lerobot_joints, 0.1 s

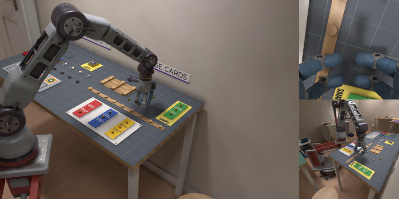R joints 71 35 94 0 51 -42, 503 -563 846, 0 0 -100, 87 -50 0, 16, tips 18 -16 131, 18 16 130, -18 16 131, -18 -16 131. Torso joints 300. Base. Camera -576 -355 1657, 80 -17 -58, -18 -98 5
{"j1.pos": 71.4, "j2.pos": 35.4, "j3.pos": 93.7, "j4.pos": 0.2, "j5.pos": 51.1, "j6.pos": -41.5, "grip.pos": 13, "thumb_x.pos": 18.1, "thumb_y.pos": -16.0, "thumb_z.pos": 131.0, "index_x.pos": 18.4, "index_y.pos": 16.0, "index_z.pos": 130.5, "middle_x.pos": -18.4, "middle_y.pos": 15.6, "middle_z.pos": 130.6, "ring_x.pos": -18.4, "ring_y.pos": -15.7, "ring_z.pos": 130.6, "t1.pos": 300.2, "forward.pos": 0.0, "left.pos": 0.0, "turn_left.pos": 0.0}

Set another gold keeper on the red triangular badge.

{"j1.pos": 68.8, "j2.pos": 40.9, "j3.pos": 84.1, "j4.pos": 0.2, "j5.pos": 54.8, "j6.pos": -38.2, "grip.pos": 13, "thumb_x.pos": 18.1, "thumb_y.pos": -15.5, "thumb_z.pos": 130.5, "index_x.pos": 18.4, "index_y.pos": 15.5, "index_z.pos": 130.1, "middle_x.pos": -18.4, "middle_y.pos": 15.9, "middle_z.pos": 131.0, "ring_x.pos": -18.4, "ring_y.pos": -16.0, "ring_z.pos": 130.8, "t1.pos": 300.2, "forward.pos": 0.1, "left.pos": 0.0, "turn_left.pos": 0.0}
